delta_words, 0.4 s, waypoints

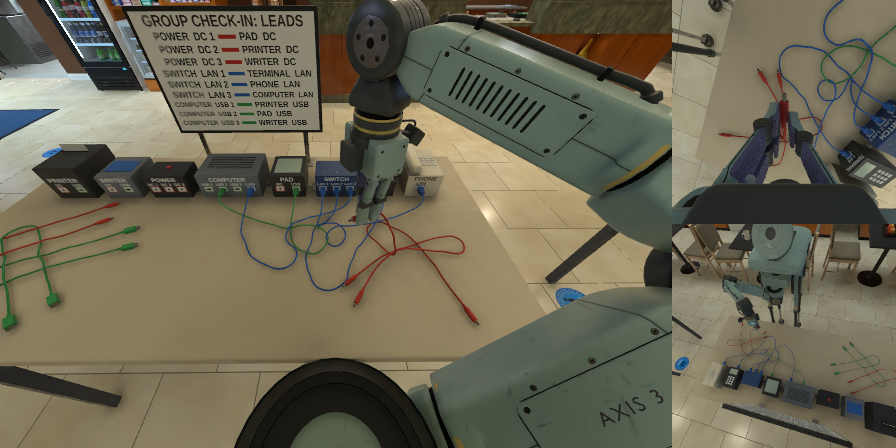R 52 292 317, -1 100 -2, -46 1 89, 9. Base. Head 0 46. Camera 1296, 0 72 70, 100 0 0

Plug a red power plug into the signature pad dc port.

R left 78 down 2 away 56 tipaway 1 cw 40 close 9 B500500500 E501500
